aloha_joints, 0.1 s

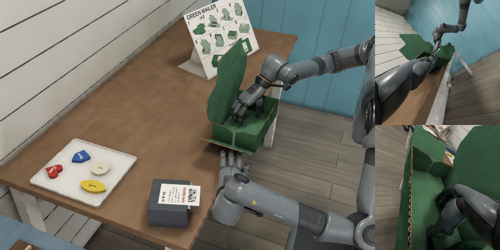R joints 29 48 -46 127 45 -67 18, 482 -39 798, 1 0 -100, 63 78 1, 68, tips 16 2 123, 27 87 125, 6 87 124, -16 89 121. L joints -10 40 18 106 111 -84 -73, 434 302 778, 17 -53 -83, -24 80 -56, 27, tips 58 -103 74, 33 -142 97, 6 -151 104, -22 -144 97. Torso joints 543. Base. Camera 220 1181 1682, 31 -74 -60, -92 -39 1
[-0.167, 0.704, 0.310, 1.853, 1.944, -1.471, -1.267, 0.28, 0.058, -0.103, 0.074, 0.033, -0.142, 0.097, 0.006, -0.151, 0.104, -0.022, -0.144, 0.097, 0.513, 0.834, -0.798, 2.225, 0.784, -1.167, 0.313, 0.71, 0.016, 0.002, 0.123, 0.027, 0.087, 0.125, 0.006, 0.087, 0.124, -0.016, 0.089, 0.121, 0.543, 0.000, 0.000, 0.000]

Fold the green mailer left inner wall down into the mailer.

[-0.062, 0.758, 0.255, 1.892, 1.924, -1.477, -1.149, 0.30, 0.058, -0.103, 0.074, 0.033, -0.143, 0.097, 0.006, -0.153, 0.100, -0.021, -0.144, 0.097, 0.498, 0.832, -0.809, 2.206, 0.776, -1.149, 0.304, 0.69, 0.017, 0.005, 0.124, 0.027, 0.088, 0.125, 0.006, 0.088, 0.125, -0.016, 0.089, 0.121, 0.543, 0.000, 0.000, -0.001]
